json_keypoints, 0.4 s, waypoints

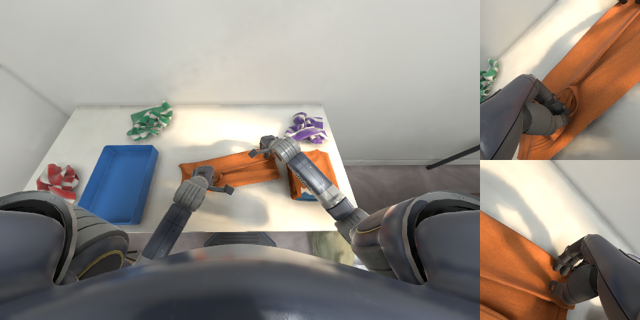R 473 -113 19, 0 0 -100, 98 18 0, 15, tips 15 31 124, 21 61 125, 4 62 125, -12 56 121, -28 58 109. L 327 120 28, 0 0 -100, -100 -1 0, 0, tips 15 -41 125, 21 -50 126, 6 -48 126, -13 -47 122, -28 -49 109. Base. Head 0 62. Camera 96 0 660, 47 0 -88, 0 -100 0
{"right": {"points": [472.9, -112.6, 138.7, 455.8, -116.2, 18.7, 490.6, -109.8, 18.8], "thumb": [15.3, 30.9, 124.2], "index": [20.9, 61.2, 125.2], "middle": [4.0, 61.5, 124.9], "ring": [-12.2, 56.3, 121.3], "little": [-27.9, 58.2, 109.2]}, "left": {"points": [327.3, 119.5, 148.3, 317.2, 119.5, 28.3, 337.2, 119.6, 28.2], "thumb": [15.2, -41.3, 124.9], "index": [21.2, -50.0, 125.5], "middle": [6.1, -48.1, 126.1], "ring": [-12.7, -46.7, 121.9], "little": [-27.6, -49.3, 108.8]}, "base": [0.0, 0.0, 0.000], "head": [-0.001, 1.081]}

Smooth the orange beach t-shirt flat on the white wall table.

{"right": {"points": [473.0, -112.8, 137.9, 455.3, -116.5, 17.9, 491.0, -109.9, 17.9], "thumb": [15.3, 30.6, 124.3], "index": [21.0, 62.0, 125.3], "middle": [4.0, 61.8, 125.1], "ring": [-12.2, 56.2, 121.3], "little": [-27.5, 58.9, 109.2]}, "left": {"points": [328.2, 119.4, 152.3, 318.1, 119.4, 32.4, 338.1, 119.6, 32.3], "thumb": [19.9, -79.1, 103.3], "index": [18.4, -28.4, 114.9], "middle": [4.8, -36.9, 119.7], "ring": [-12.6, -46.6, 121.8], "little": [-27.5, -49.2, 108.8]}, "base": [0.0, -0.1, 0.000]}
